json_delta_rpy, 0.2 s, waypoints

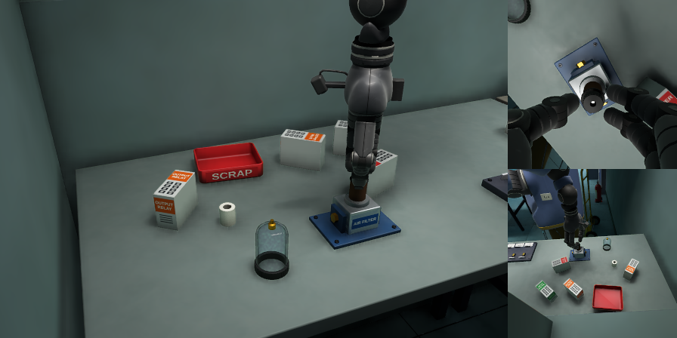R 502 46 118, -1 -1 -100, 63 -77 0, 30, tips 0 -27 177, 15 26 178, -15 25 179. Camera 85 582 482, 70 -53 -48, -61 -79 -1

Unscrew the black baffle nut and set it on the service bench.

{"arm": {"position": {"x": -0.4, "y": -0.5, "z": -0.5}, "rotation": {"roll": 0.1, "pitch": -0.2, "yaw": -24.1}, "thumb": {"thumb_x": 0.0, "thumb_y": -0.7, "thumb_z": 0.0}, "index": {"index_x": 0.0, "index_y": 0.4, "index_z": 0.0}, "middle": {"middle_x": 0.0, "middle_y": 0.2, "middle_z": -0.1}}}
